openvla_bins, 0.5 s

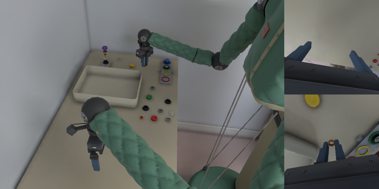R 18 -206 1658, 1 78 63, 80 -38 47, 18. L -146 208 862, -4 75 66, 12 -65 75, 110. Base. Camera 1803, 4 -75 -65

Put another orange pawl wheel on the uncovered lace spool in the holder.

180 114 145 123 78 73 16 128 128 128 128 128 128 255 128 128 128
